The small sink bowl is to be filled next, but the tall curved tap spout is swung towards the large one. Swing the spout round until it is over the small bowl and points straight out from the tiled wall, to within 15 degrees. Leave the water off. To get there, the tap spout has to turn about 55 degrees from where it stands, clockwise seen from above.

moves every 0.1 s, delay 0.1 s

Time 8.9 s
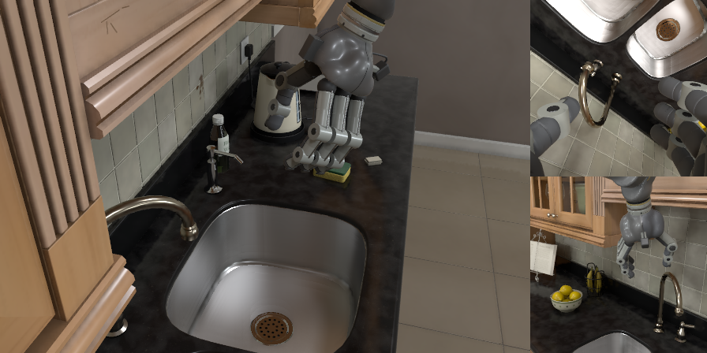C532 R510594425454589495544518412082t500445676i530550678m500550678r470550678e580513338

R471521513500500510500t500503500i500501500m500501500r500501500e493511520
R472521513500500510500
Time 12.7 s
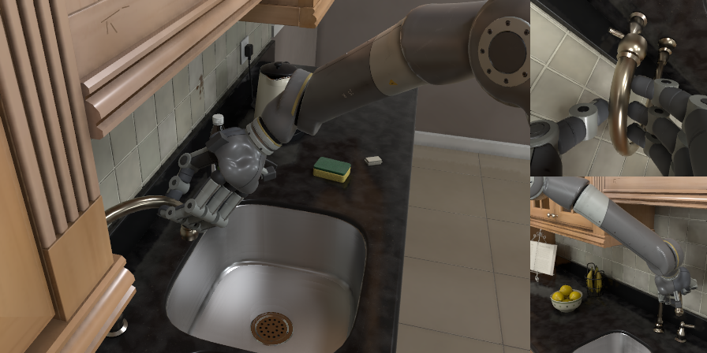C532 R465630434425566494534530411017t500478675i530521678m500519677r470521678e562536365

R510501483496505497500t500511496r500494498
R512501477494507496500t500512496m500496499r500493498
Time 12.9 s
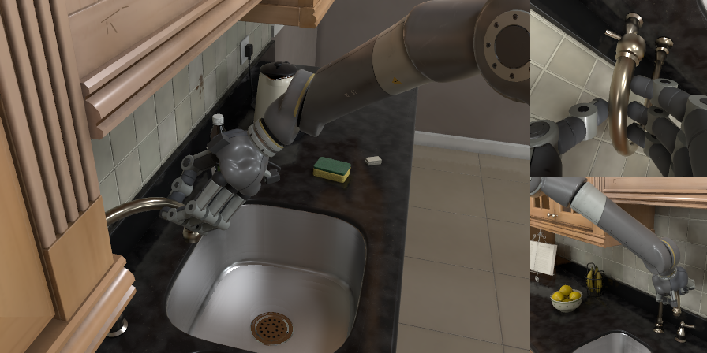C532 R467630432426567495531527409017t500478675i530520678m500519677r470520678e563534363

R513501472492508495500
R513501467490509495500t500512496i500492498m500495499r500492498
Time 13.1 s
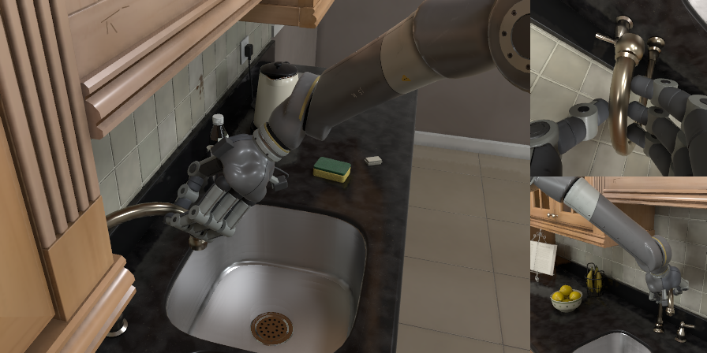C532 R470630427427569496526522406017t500479675i530521678m500519678r470520678e564531360

R512501465489510496500t500513495i500491497m500494498
R509500464489510496500
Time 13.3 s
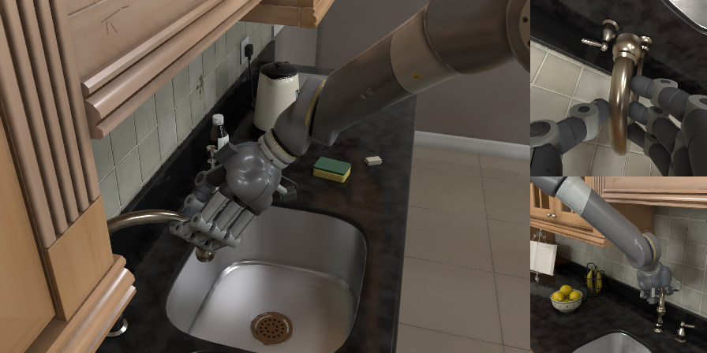C532 R473630420429571496519514403016t500479675i530520678m500519678r470520678e565527354

R507500464489510497500
R504500463489509498500
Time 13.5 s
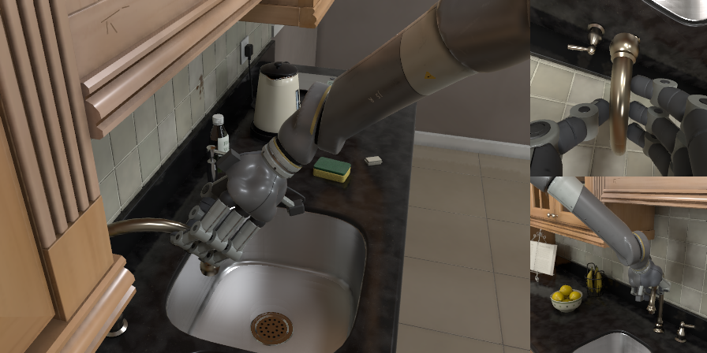C532 R475630412431572496512505401016t500480674i530520678m500519678r470520678e566523349

R502499463489509499500e508488484
R500499467489509500500t500510496
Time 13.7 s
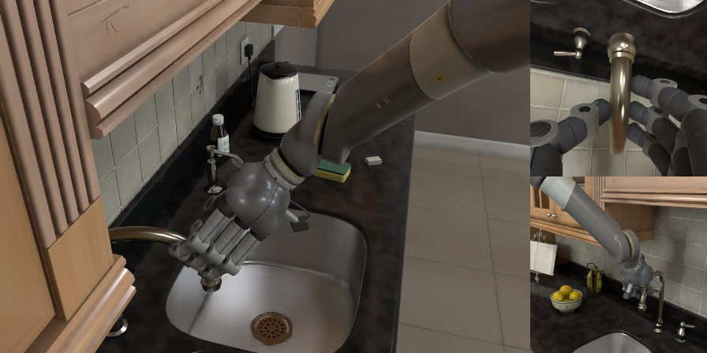C532 R475630404431572495505497400015t500481674i530520678m500519678r470520678e567520345

R498499471490508501500t500510497
R498499476493506501500t500509497
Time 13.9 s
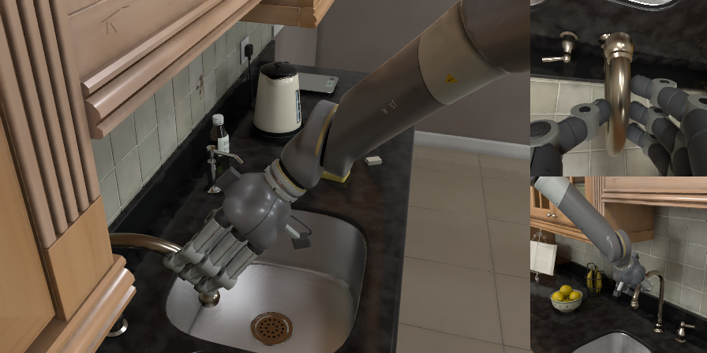C532 R475631397430571494497489401015t500481674i530519678m500519678r470519678e569518342

R498498482494505501500i500494498
R499498488496503500500m500495498
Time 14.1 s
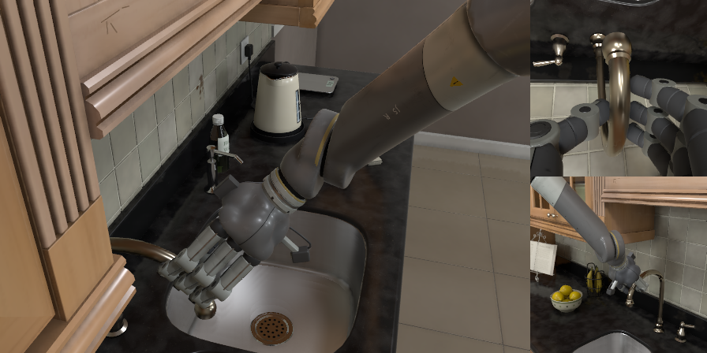C532 R474631393429570494493485401014t500481674i530519678m500518678r470519678e569517339

R500498492498502500500t500508497
Rt500507498m500496499r500494498
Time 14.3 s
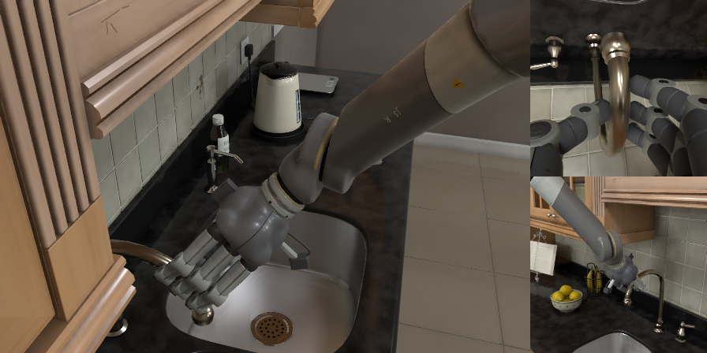C532 R474631391429570494491482402014t500481674i530519678m500518678r470519678e569516338

hold
Rr500495498
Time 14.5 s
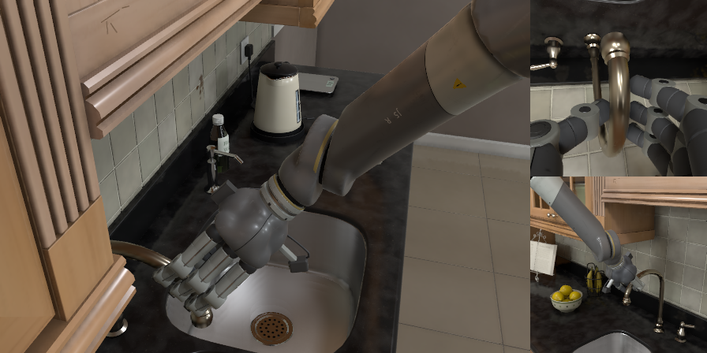C532 R473631390429570494490482402015t500480674i530519678m500518678r470519678e570516337

Rt500507498i500496499
Rt500505499i500497499m500497499r500496499
Rt500502500i500499500m500499500r500499500
R503497500t500499500i500501500m500501500r500501500
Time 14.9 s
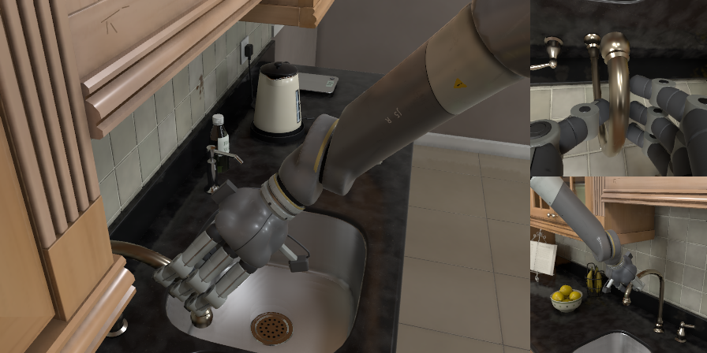C532 R474631390429570494490482402015t500480675i530519678m500519678r470519678e570516337

R505495501t500498500i500502500m500502500r500502500
R508492501t500497499i500503499m500503499r500503499
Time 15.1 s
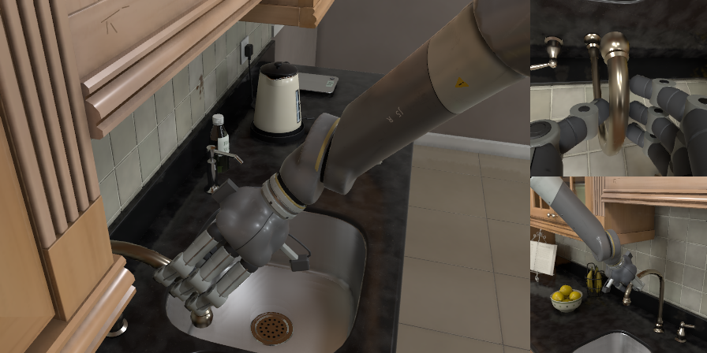C532 R474630390429570494490482402018t500478675i530520678m500520678r470520678e570515337

R515487500t500496499i500504499m500504499r500504499
R522483499t500487500i500512500m500513500r500512500
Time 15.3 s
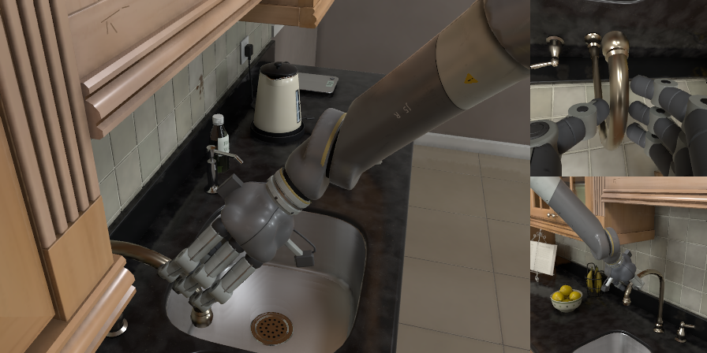C532 R476628390429570494490482402021t500477675i530521677m500522678r470522678e571515336

R529479498t500479501i500520501m500520500r500520500
R535477495t500474501i500524501m500523500r500523500
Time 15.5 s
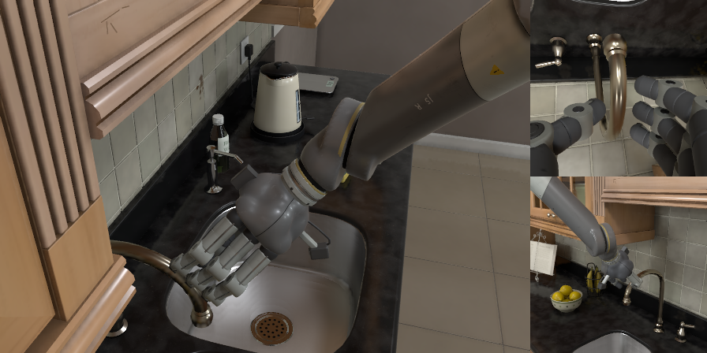C532 R482624390429570494490482402035t500471675i530528677m500529678r470528678e575513333

R540478492499499500500t500471501i500527500m500526500r500527500
R541480489t500478500i500521500m500521500r500521500
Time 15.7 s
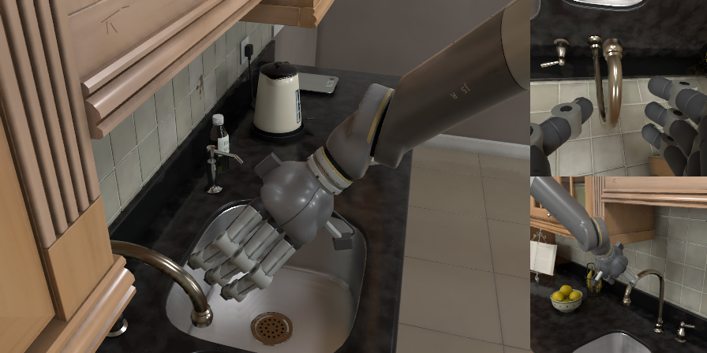C532 R490618388429570494490482402065t500455676i530543678m500544678r470543678e581510329

R538484488m500513500
R533488488
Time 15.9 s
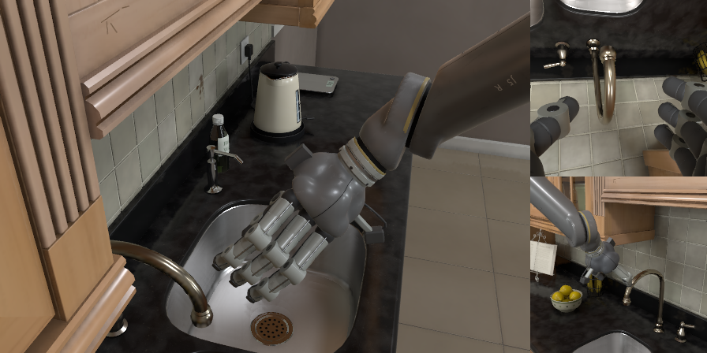C532 R499614386428569494490482402093t500442676i530557678m500557678r470557678e587507323

R524493491
R514496494
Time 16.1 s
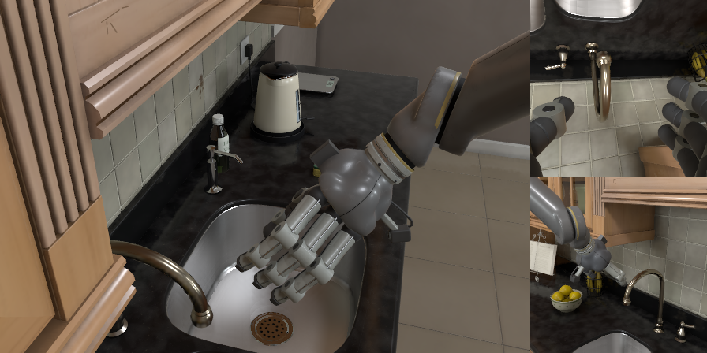C532 R506612383428569494490482402098t500438676i530560678m500560678r470560678e593506318

R506499497
hold
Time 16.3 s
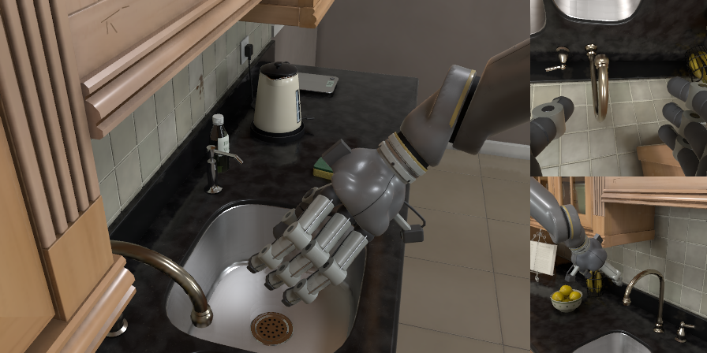C532 R508611382428570494491482402099t500438676i530560678m500560678r470560678e595505316

hold
hold
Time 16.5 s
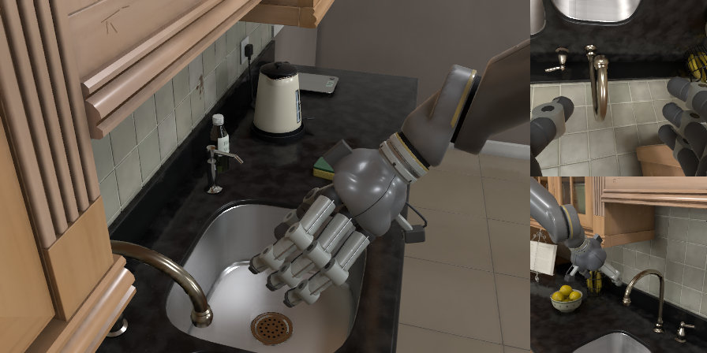C532 R508611382429570493491481402099t500438676i530560678m500560678r470560678e596505316

hold
hold
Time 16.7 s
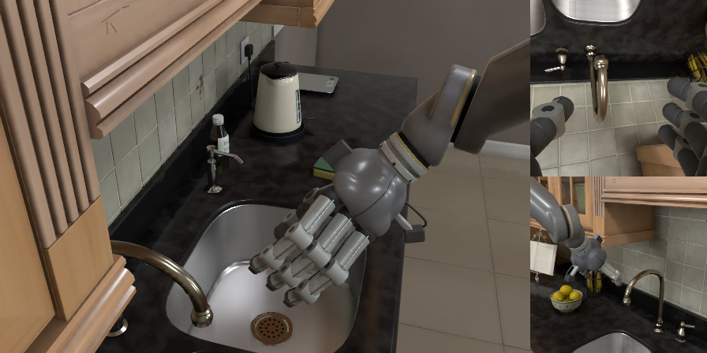C532 R508611382429570493491481402099t500438676i530560678m500560678r470560678e596505316

hold
hold
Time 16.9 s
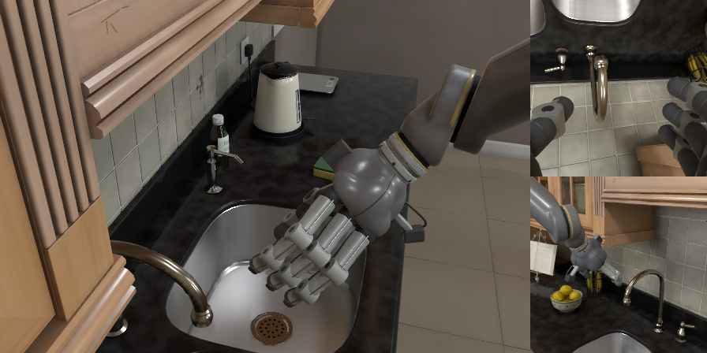C532 R508611382429570493491481402099t500438676i530560678m500560678r470560678e595505316

hold
hold
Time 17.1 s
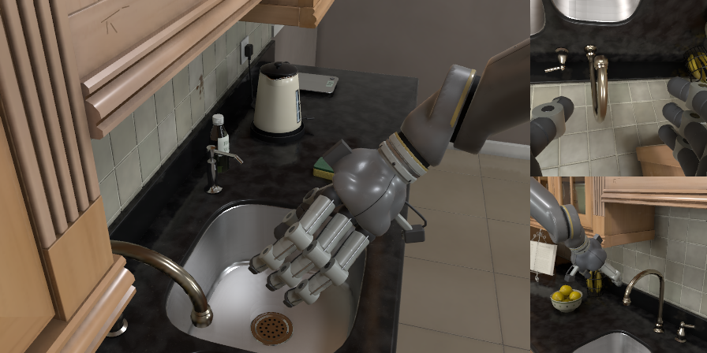C532 R508611382429570493491481402099t500438676i530560678m500560678r470560678e595505316

done
